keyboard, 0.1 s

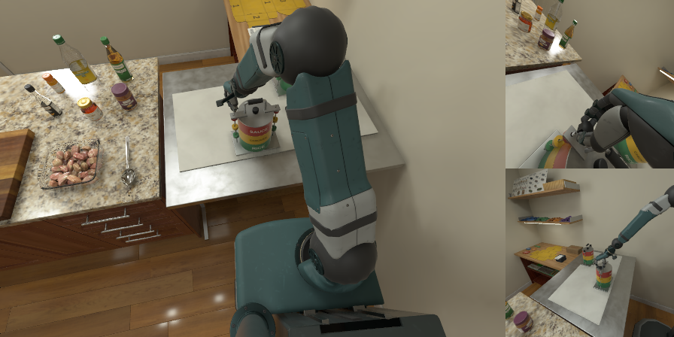R -74 670 620, 0 100 0, -37 0 93, 17, tips 15 30 124, 24 60 125, 6 63 125. Base. Head -4 62. Camera 934, 0 88 47, 100 0 0

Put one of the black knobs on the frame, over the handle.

> a1 f9 s1 x15
